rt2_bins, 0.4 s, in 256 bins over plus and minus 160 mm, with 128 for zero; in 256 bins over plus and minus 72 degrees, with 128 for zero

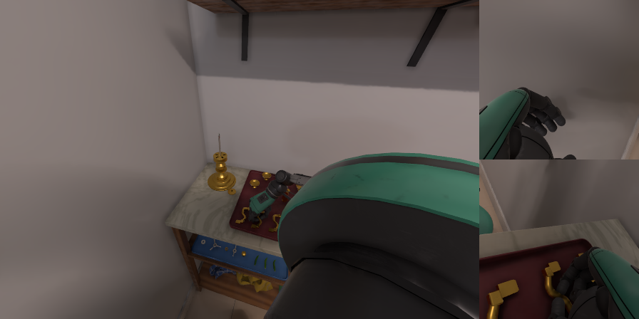R 293 -420 1, 0 0 -100, 42 91 0, 0, tips 18 36 106, 19 55 108, 6 43 70, -10 40 62, -21 40 56. L 268 230 -13, -3 4 -100, -100 5 3, 39, tips 15 -20 124, 21 -74 125, 4 -74 126, -12 -75 122, -28 -76 109. Base. Head -46 34. Camera 71 -64 603, 57 -59 -57, -72 -70 1

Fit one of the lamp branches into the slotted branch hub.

0 128 128 132 128 128 128 254 128 128 128 128 128 128 128 128 126 128 128 127 128 128 127 128 128 128 128 128 128 152 128 128 128 128 128 128 128 128 128 128 128 128 128 128 128 128 128 128 128 128
